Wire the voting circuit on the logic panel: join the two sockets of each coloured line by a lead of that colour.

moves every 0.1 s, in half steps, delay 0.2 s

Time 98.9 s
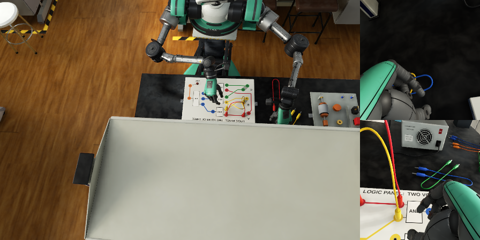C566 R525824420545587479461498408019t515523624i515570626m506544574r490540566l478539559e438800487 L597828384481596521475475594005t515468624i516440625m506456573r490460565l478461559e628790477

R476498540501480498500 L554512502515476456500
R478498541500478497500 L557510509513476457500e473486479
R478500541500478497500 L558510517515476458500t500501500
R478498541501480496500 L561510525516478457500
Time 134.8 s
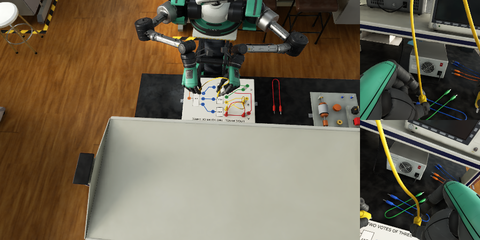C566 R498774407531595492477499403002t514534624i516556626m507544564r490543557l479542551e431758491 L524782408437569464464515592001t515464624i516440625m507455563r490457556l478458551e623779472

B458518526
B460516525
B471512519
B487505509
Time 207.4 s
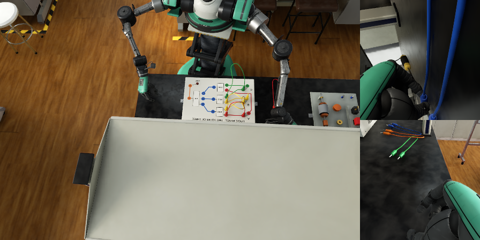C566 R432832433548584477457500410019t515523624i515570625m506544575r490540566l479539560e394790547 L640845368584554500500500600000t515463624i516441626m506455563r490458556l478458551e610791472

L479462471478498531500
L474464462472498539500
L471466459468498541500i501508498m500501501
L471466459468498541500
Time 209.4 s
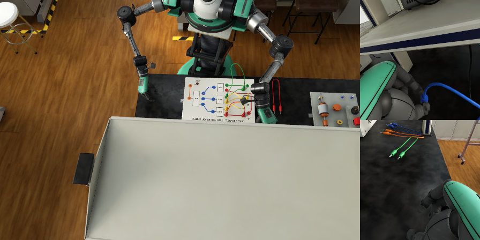C566 R432832433548584477457500410019t515523624i515570625m506544575r490540566l479539560e394790547 L567793358483591463448524582001t515464624i516442626m506455563r490457556l478458551e605780468

L375430529491504518500t501490497i501509497e455480483
L375426523485508516500t501492498i501508498e451480482
L374426521479510511500e450482483
L375426516471512508500m500501501e448482485
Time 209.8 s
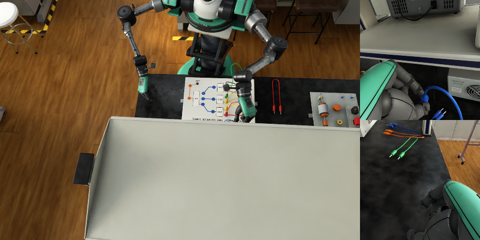C566 R432832433548584477457500410019t515523624i515570625m506544575r490540566l479539560e394790547 L540779364469586461447518583001t515464624i516441626m506455563r490457556l478458551e596774463

L375426513465514506500e447484486
L376424512461516505500e443486488
L375426511460516502500t502490496i502510496e438486492
L375424511459516501500t502488496i502512496e431484494
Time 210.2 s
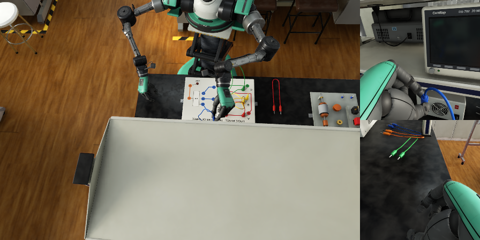C566 R432832433548584477457500410019t515523624i515570625m506544575r490540566l479539560e394790547 L513763367460574447453533582001t515464624i516441626m506456563r490457556l478458551e584770460

L374430518463518499500t502486495i502513495m500499499e430484498
L377428527467520497500t502484495i502515495e429478503
L393440548481520488500t502483494i503516494e438470507
L417460572504518475500t502482494i503517494e452462513
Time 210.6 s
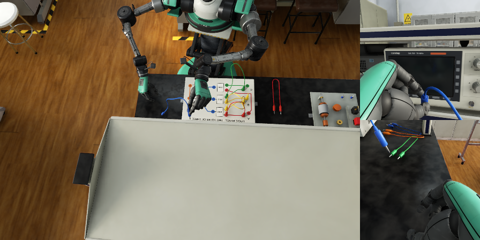C566 R432832433548584477457500410019t515523624i515570625m506544575r490540566l479539560e394791547 L486747369453558434463555575001t515464624i516442626m507455563r490457556l478458551e570767459

L452480584522514469500t502485495i503515495e470458515
L483502583532510466500t502487495i502513495e484462513
L503514577537508466500t502486495i502515494
L509518576540508465500t502484494i502517493
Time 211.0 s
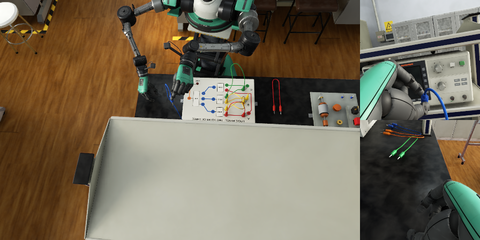C566 R432832433548584477457500410019t515523624i515570625m506544575r490540566l479539560e394790547 L471740384456569443482556581000t515463624i516441626m507455563r490457556l478458551e559759461

L509522576541506464500t502483494
L506520576540506465500
L506518576540506465500
L507520575540506465500
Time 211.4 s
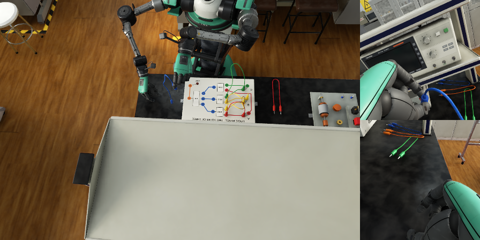C566 R432832433548584477457500410019t515523624i515570625m506544575r490540566l479539560e394790547 L474745400474591468498533594000t515464624i516442626m507455563r490457556l478458551e556753464

L506530566536504470500
L505546552529504477500e484494508
L504558531518502484500e506502499
L504558511e516512490
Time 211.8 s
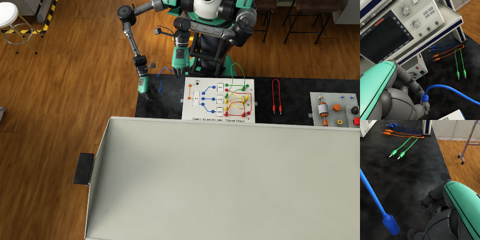C566 R432832433548584477457500410019t515523624i515570625m506544575r490540566l479539560e394790547 L475751416495600494506506600000t515464624i516442626m507455563r490457556l478458551e549749467

L500540503e516512490
L502520501t502485495i502514495
Lt501490497i501509497
Lt501492498i501507498
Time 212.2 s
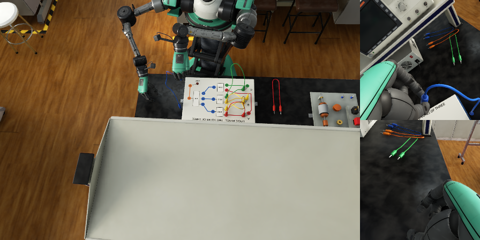C566 R432832433548584477457500410019t515523624i515570625m506544575r490540566l479539560e394790547 L476762419500600499507501600000t515464624i516442626m507455563r490457556l478458551e551751466

Lm500500501
hold
hold
hold
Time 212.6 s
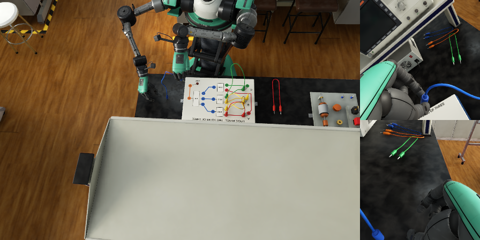C566 R432832433548584477457500410019t515523624i515570625m506544575r490540566l479539560e394790547 L476762419500600499507501600001t515464624i516441626m507455563r490457556l478458551e551751466

hold
hold
L500500500
hold
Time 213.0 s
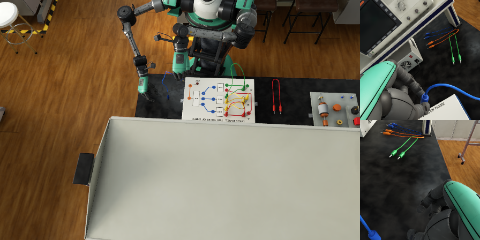C566 R432832433548584477457500410019t515523624i515570625m506544575r490540566l479539560e394790547 L476762419500600499507501600001t515464624i516441626m507455563r490457556l478458551e551751466

hold
hold
hold
hold
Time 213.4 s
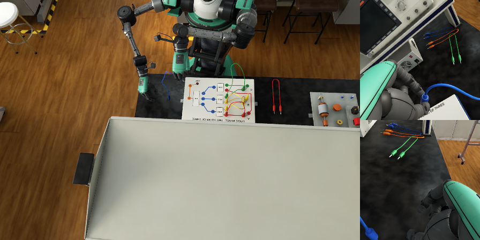C566 R432832433548584477457500410019t515523624i515570625m506544575r490540566l479539560e394790547 L476762419500600499507501600001t515464624i516441626m507455563r490457556l478458551e551751466

hold
hold
hold
hold
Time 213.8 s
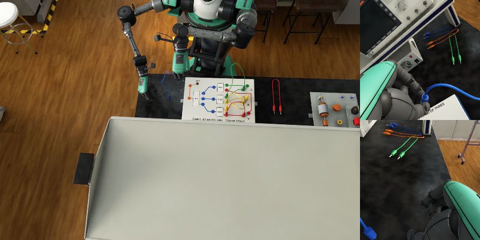C566 R432832433548584477457500410019t515523624i515570625m506544575r490540566l479539560e394790547 L476762419500600499507501600001t515464624i516441626m507455563r490457556l478458551e551751466

R510502503
R521504506502500501500
R535508510502500504500
R546512513
R556514513500500503500
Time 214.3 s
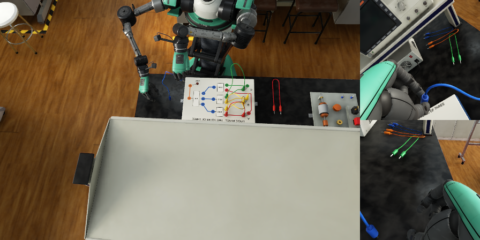C566 R434833433548585477457500410019t515523624i515570625m506544575r490540566l479539560e394790547 L476762419500600499507501600001t515464624i516441626m507455563r490457556l478458551e551751466

R557514512502500504500e506502482
R553510504
R545506495
R535502492
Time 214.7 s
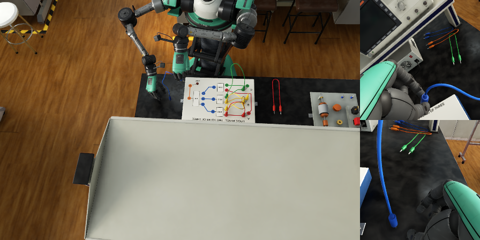C566 R444836436546586478457500410019t515523624i515570625m506544575r490540566l479539560e395792544 L476762419500600499507501600001t515464624i516441626m507455563r490457556l478458551e551751466

R527500491
hold
hold
R500498500
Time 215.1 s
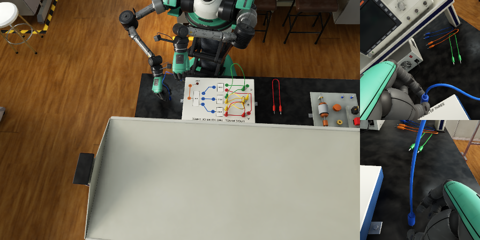C566 R452837434545587478457500410019t515523624i515570625m506544575r490540566l479539560e397793540 L476762419500600499507501600001t515464624i516441626m507455563r490457556l478458551e551751466

hold
Rt500503500i500498500
R504500495t500505500i500495500
R506500492
R505500494t500504500i500495500
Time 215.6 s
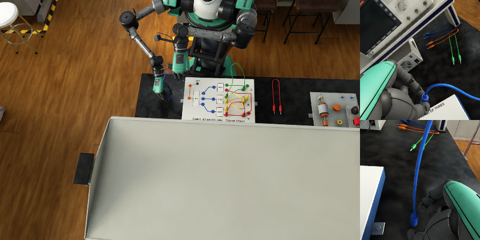C566 R453837434545586478457500410017t515524624i515569625m506544575r490540566l479539560e397793539 L476762419500600499507501600001t515464624i516441626m507455563r490457556l478458551e551751466

Rt500503500i500495500
Rt500503500i500495500
Rt499503500i500495500
Rt499503500i500495500
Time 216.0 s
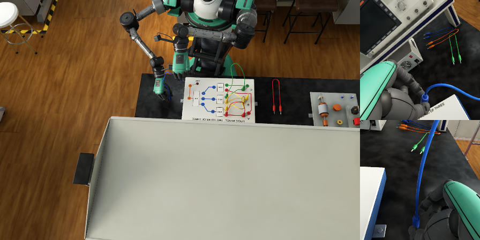C566 R454837433545586478457500410009t516529624i516563626m506544575r490540566l479539560e398793538 L476762419500600499507501600001t515464624i516441626m507455563r490457556l478458551e551751466

Rt500504500i501495500
Rt500504500i501494500
Rt500502500i500497499
R502500501t501508497i501491496m500500498r500500498l500501499
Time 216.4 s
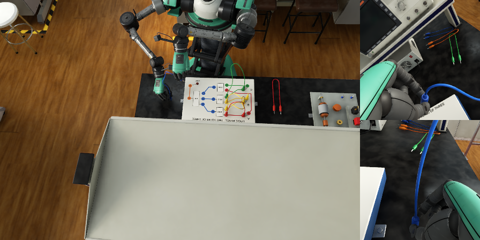C566 R454837433545586478457500410004t515532624i516558626m506544575r490540566l479539560e398793538 L476762419500600499507501600001t515464624i516441626m507455563r490457556l478458551e551751466

Rt502515495i503486494m500500497r500500497l501500497
Rt502517494i503484493m500500497l501500497
Rm500500497r500500497l501501497
Ri502484494m500500497r500500497l501500497
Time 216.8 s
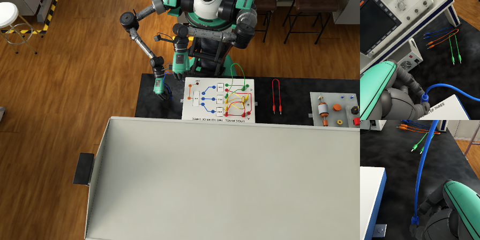C566 R454837433545586478457500410002t515534624i517556625m506544572r490540564l479539558e398793538 L476762419500600499507501600001t515464624i516441626m507455563r490457556l478458551e551751466

Rm500500497l500500498
R500496500m500500497r500500497l500500498
R500486500 L496504499500498503500
R498474499m500500497r500501497l500501498 L490510497501494506500
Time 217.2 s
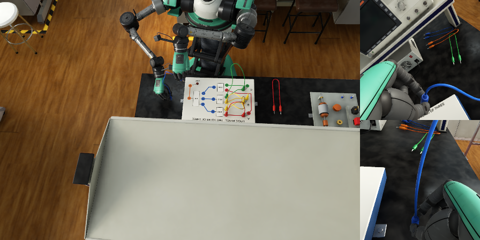C566 R454837433545586478457500410001t515534624i516556625m506544569r490540561l479539555e398793538 L476762419500600499507501600001t515464624i516441626m507455563r490457556l478458551e551751466

R492462497 L483518492499488512500
R481454492500500497500m500500497r500501498l500501498 L476524489496484515500
R459454481498500493500 L470530486495480519500
R438458472496500489500e491482511 L466534488497480520500
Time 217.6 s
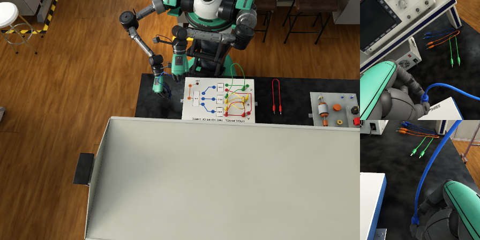C566 R453831432545586478457500410001t515534624i517556625m507544566r490541558l479540552e397792538 L473765418494600499501501600001t515464624i516441626m507455563r490457556l478458551e550752465

R428460469494500488500m500501498r499501499l500501499 L466534486495478522500
R429462467494500488500 L466534486495478522500
R440466470493500489500 L469530488495480519500
R449472478495500491500 L473530489496482518500
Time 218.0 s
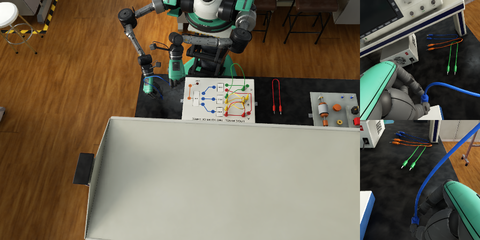C566 R440822427552582476457500410002t515534624i517556625m507545563r490542556l478541551e396788540 L465772414480598494485503599001t515464624i516441626m507455563r490457556l478458551e548757464

R462480483498500493500 L479522491497486513500
R474486487498500496500 L487514494498490509500
R487492494 L494504498
hold
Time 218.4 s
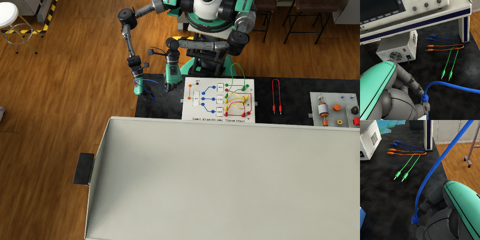C566 R431817422557578474457500410002t515534624i517556625m507545563r490542556l478542551e396788539 L460777412470595489473503596001t515464624i516441626m507455563r490457556l478458551e545761464

R500498500
hold
hold
hold
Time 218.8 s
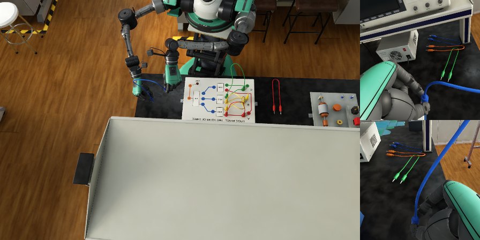C566 R429816421557578473457500410002t515534624i517556625m507545563r490542556l478542551e396788539 L459778412470595488472503596001t515464624i516441626m507455563r490457556l478458551e544762464

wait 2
Rt503516495r500501500
L500500503
hold
Lt500491497r500500501
hold
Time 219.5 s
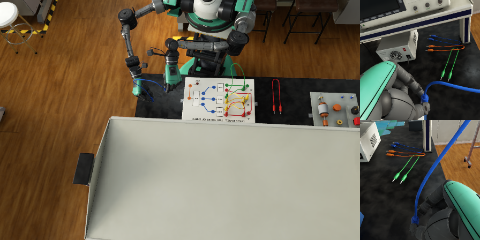C566 R429816421557578473457500410002t515534624i517556625m507545563r490543556l478542551e396788539 L459778412470595488472503596001t515464624i516441626m507455563r490457556l478458551e544762464

B499499504
B496496516
L502498501 B491492531
B487488545
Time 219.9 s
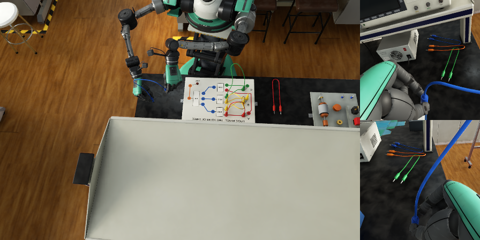C566 R430816421557578473458500409002t515534624i517556625m507545563r490543556l478542551e396788539 L460778412470595488471503596001t515464624i516441626m507455563r490457557l478458551e545762464

B485486557
B483483566
B481481573
B480480576
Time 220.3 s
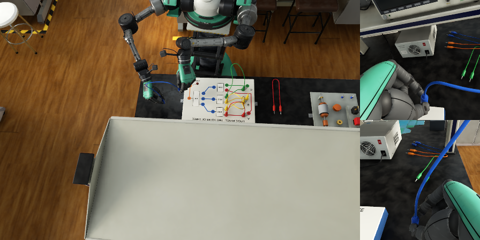C566 R449816416560578482471500404002t515534624i517556625m507545563r490543556l478542551e398788530 L480778412472595483458503591001t515463624i516441626m507455563r490457557l478458551e554762473

B481481575
B482482571
B483484565
B485486556
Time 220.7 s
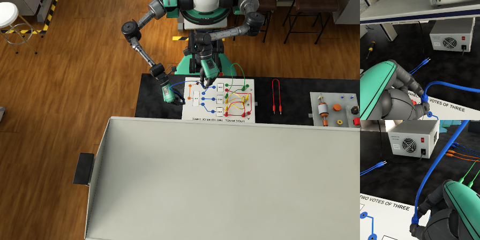C566 R478816414563578495492500400002t515534624i517556625m507545563r490543556l478542551e404788514 L509778417476594478440503580001t515463624i516441626m507455563r490457557l478458551e569762492

B489489543
B493493529
B496497514
hold
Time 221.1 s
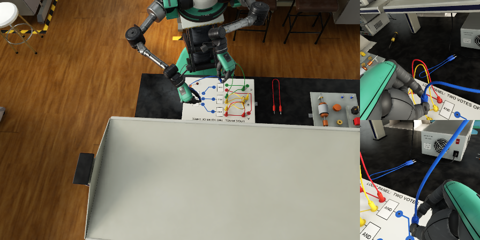C566 R498816417563578505507500400002t515534624i517556625m507545563r490543556l478542551e410788503 L528777424480594474428503570001t515463624i516441626m507455563r490457557l478458551e577762509

hold
hold
hold
R492500497500500497500 L490512497499498502500
R485502493501500496500 L476528491496494505500
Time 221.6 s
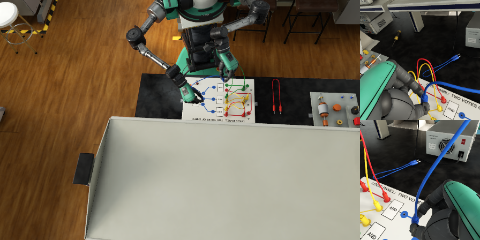C566 R500816417563578506509500400002t515534624i517556625m507545563r490543556l478542551e412788502 L530778424480595474427503569001t515463624i516441626m507455563r490457557l478458551e578762512

R474506487501500493500 L460550483492490507500
R467508484500500490500 L447566476491488508500
R460510479501502488500 L437586470490484510500
R455510473500502487500 L431596468487482513500e437528489
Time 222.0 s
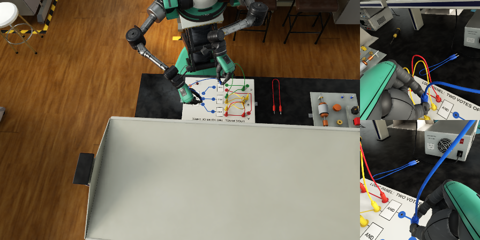C566 R497817416565576506509500400002t515534624i517556625m507545563r490543556l478542551e411789503 L526783422478593471425503566001t515463624i516441626m507455563r490457557l478458551e575765510

R452512464501500488500 L435604466486480514500t502491497i502509497e437532493
R454510458500500490500 L452602470485478516500t502489496i502511496r500500499e447544496
R469510452501500493500 L504588485484476518500t502487496i502513496e504548495
R484504449499502494500 L555562498484476518500t501486495i502514495m500500499e560544499
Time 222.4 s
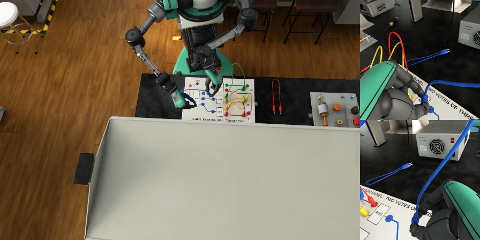C566 R488818410571570506508500400002t515534624i517556625m507545563r490543556l478542551e409792504 L512803415475589461417501556001t515463624i516441626m507455563r490457557l478458551e562772508

R499504456 L568550498486482514500t501484494i502516495
R504502462 L546550490493488509500t501490497i502511497
R501498470501500498500 L514546486t501493498i501509498
R497500478 L495536483m500500501
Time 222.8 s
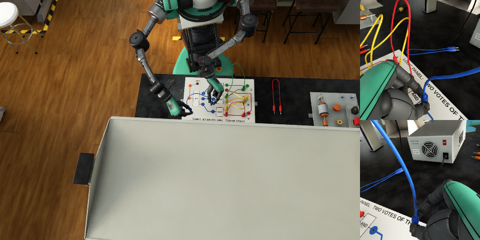C566 R484820400574567506508500400002t515534624i517556625m507545563r490543556l478542551e416795500 L518818412472580447409496542000t515463624i516441626m507455563r490457556l478458551e568782508

R499500489 L493520489
Lt501492497
Rt504516495
hold
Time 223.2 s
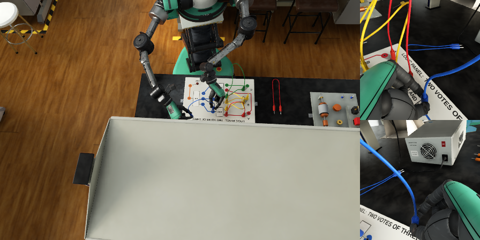C566 R484820395575566506508500400002t515534624i517556625m507545563r490543556l478542551e422795497 L519826409472580446408495540001t515463624i515441626m507455563r490457556l478458551e566786508

hold
hold
hold
hold
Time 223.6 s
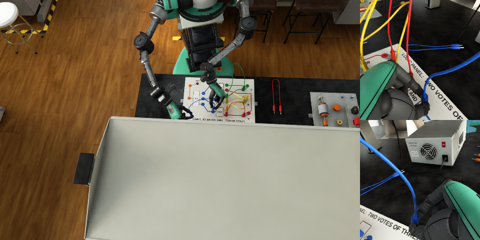C566 R484820395574566506508500400002t517534624i516556625m507545563r490543556l478542551e422795497 L519826409472580446408495540001t515463624i515441626m507455563r490457556l478458551e566786508

Rt500516494
hold
hold
L499500502
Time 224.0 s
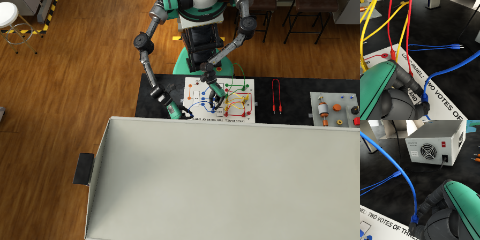C566 R484820395574566506508500400002t517534624i516556626m507545563r490543556l478542551e422795497 L519826409472580446408495540001t515463624i515441626m507455563r490457556l478458551e566786508

L499500502498500496500
L497502500498500493500
L497504500499500489500
L496504502498500486500
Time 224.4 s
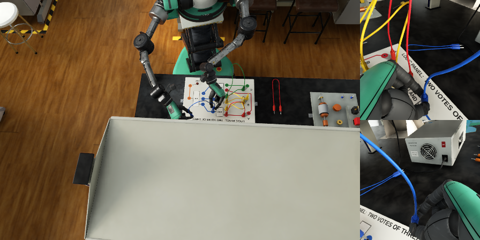C566 R484820395574566506508500400002t517534624i516556626m507545563r490543556l478542551e422795497 L519826409473580446408496540001t515463624i515441626m507455563r490457556l478458551e566786508

L496502502500500487500
L499502502499500492500
L502504501
L500506503
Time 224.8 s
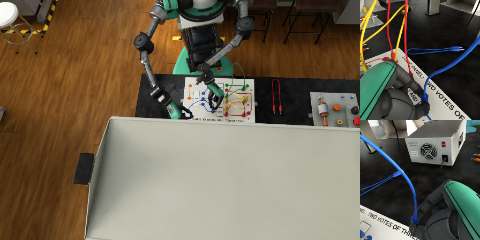C566 R484820395574566506508500400002t517534624i516556626m507545563r490543556l478542551e422795497 L519827409480581445408504540001t515463624i515441626m507455563r490457556l478458551e563786508

L500506500
L500506500
L500506500
L499504502
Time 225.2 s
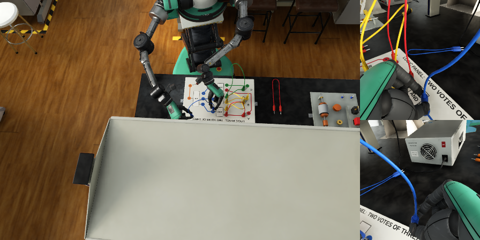C566 R484820395574566506508500400002t517534624i516556626m507545563r490543556l478542551e422795497 L519828410481581445408506540001t515463624i515441626m507455563r490457556l478458551e562786508

L500504500
L500504500
L500506500
L499506502t500493498i502509497
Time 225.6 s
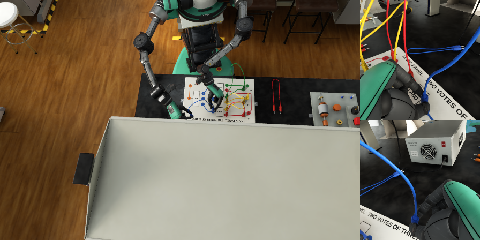C566 R484820395574566506508500400002t517534624i516556626m507545563r490543556l478542551e422795497 L519829409481581445408506540001t515463624i515441627m507455563r490457556l478458551e562787508

Lt499492497i502510496
Lt499490497i502512496
Rt500515495 Lt500488496i502513495m500500499
Lt500486495i502514495
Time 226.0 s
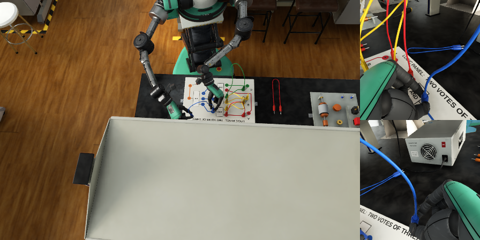C566 R484820395574566506508500400002t517534624i516556626m507545563r490543556l478542551e422795497 L519830410481581445408506540001t516464624i516441626m507455563r490457556l478458551e562787508

Lt500484495i502517494
Lt501482493i503519493
L500504500
L500506500
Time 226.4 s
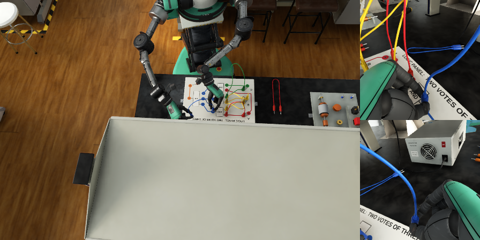C566 R484820395574566506508500400002t516534624i516556626m507545563r490543556l478542551e422795497 L519830410481581445408506540000t515463624i516441626m507455563r490457556l478458551e562787508

L500508500
L500510500
L500512500
L500512500
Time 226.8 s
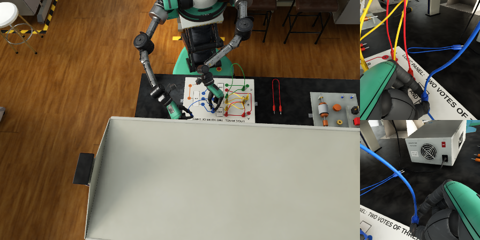C566 R484820395574566506508500400002t516534624i516556626m507545563r490543556l478542551e422795497 L519830410481581444408506540000t516462623i516441626m507455563r490457556l478458551e562788508

L500508500
L500508500
L500508500
hold
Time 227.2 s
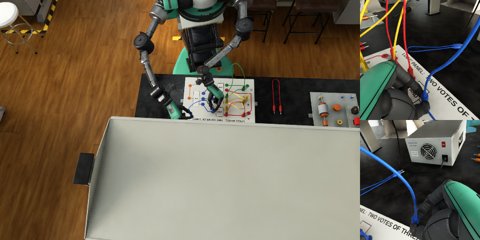C566 R484820395574566506508500400002t516534624i516556626m507545563r490543556l478542551e422795497 L519832410481581444408506540000t516462623i516441626m507455563r490457556l478458551e562788508

Lt499484494i503520492
hold
L500506500t499489496i502513495
L500502500t500497499i501503499
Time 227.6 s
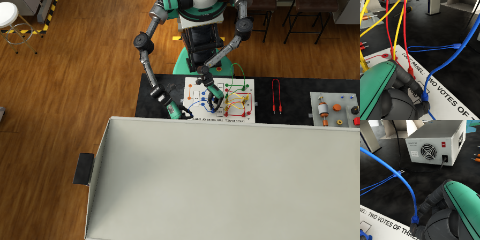C566 R484820395574566506508500400002t516534624i516556626m507545563r490543556l478542551e422795497 L519832410481581444408506540000t516462623i516441626m507455563r490457556l478458551e562788508

L498498499t500501500i500499500
L498494499t500501500i500499500
L498490499501500498500t500502500i500498500
L498480499t501502500i500498500
